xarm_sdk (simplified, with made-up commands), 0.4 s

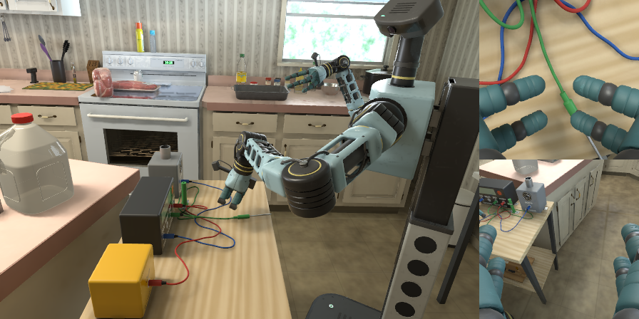R 465 -270 343, 60 72 -36, 76 -65 -4, 112, tips 19 -66 131, 19 66 131, -19 66 131, -19 -66 131. L 433 304 49, 27 5 -96, 21 -98 1, 21, tips 19 18 109, 19 -19 109, -19 -18 109, -19 18 109. Base. Camera -5 1040 567, 45 -81 -39, -87 -50 4
right.set_servo_cartesian([464.5, -269.6, 342.8, -173.4, -69.0, 43.1])
right.set_gripper_position(850)
right.move_thumb(18.6, -65.8, 131.2)
right.move_index(18.6, 65.7, 131.2)
right.move_middle(-18.6, 65.7, 131.2)
right.move_ring(-18.6, -65.7, 131.2)
left.set_servo_cartesian([432.9, 304.3, 48.7, 179.6, -16.0, 12.5])
left.set_gripper_position(157)
left.move_thumb(18.6, 18.3, 109.1)
left.move_index(18.6, -18.5, 108.8)
left.move_middle(-18.6, -18.1, 109.2)
left.move_ring(-18.6, 18.2, 109.4)
base.move(0.0, 0.0, 0.0)

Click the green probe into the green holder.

right.set_servo_cartesian([464.3, -269.4, 342.8, -173.4, -69.0, 43.0])
left.set_servo_cartesian([409.8, 287.5, 43.6, 173.8, -11.9, 34.7])
left.move_thumb(18.6, 18.2, 109.1)
left.move_index(18.6, -19.4, 109.0)
left.move_middle(-18.6, -18.4, 109.4)
left.move_ring(-18.6, 18.1, 109.5)
base.move(0.1, 0.0, 0.0)
